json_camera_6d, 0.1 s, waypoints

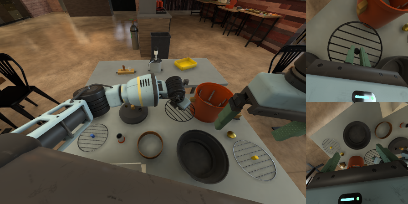R 209 59 222, 0 66 76, -98 -16 14, 110. L 157 25 585, 34 39 86, 63 58 -51, 17. Base. Head 12 49. Camera 627, 0 -66 -75
{"right": {"position": [0.209, 0.059, 0.222], "rotation": [-0.208, 0.739, -0.641, -0.978, -0.157, 0.136], "gripper": 0.110}, "left": {"position": [0.157, 0.025, 0.585], "rotation": [0.699, -0.713, 0.051, 0.631, 0.583, -0.513], "gripper": 0.017}, "base": [0.000, 0.000, 0.000], "head": [0.209, 0.855]}

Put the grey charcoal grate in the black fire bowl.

{"right": {"position": [0.209, 0.059, 0.222], "rotation": [-0.207, 0.738, -0.642, -0.978, -0.156, 0.135], "gripper": 0.110}, "left": {"position": [0.167, 0.039, 0.553], "rotation": [0.816, -0.575, -0.065, 0.429, 0.676, -0.599], "gripper": 0.000}, "base": [0.000, 0.000, 0.000], "head": [0.204, 0.855]}
